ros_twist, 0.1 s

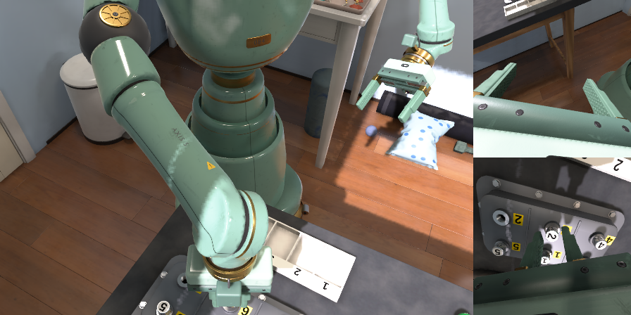R 628 -262 66, -1 -1 -100, 40 92 -1, 31. L 350 220 55, 35 -79 -49, -91 -18 -37, 110. Camera 870 -352 670, -62 26 -74, 38 92 0

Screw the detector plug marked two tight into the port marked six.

right_twist: {linear: {x: 0.000, y: 0.000, z: 0.000}, angular: {x: 0.00, y: 0.00, z: 0.00}}
right_gripper: {position: 0.000}
left_twist: {linear: {x: 0.000, y: 0.000, z: 0.000}, angular: {x: 0.00, y: 0.00, z: 0.00}}
left_gripper: {position: 0.110}
